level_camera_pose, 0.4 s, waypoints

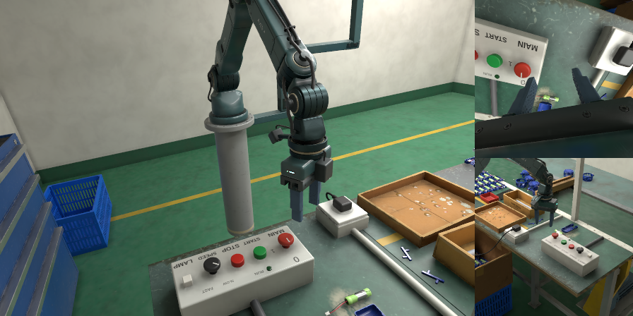R 108 359 484, 0 100 0, 66 0 75, 58. Camera 490, -4 44 90, 100 9 0
R527590371500600500566500575058

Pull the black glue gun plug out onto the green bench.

R541590383500600500583500556058
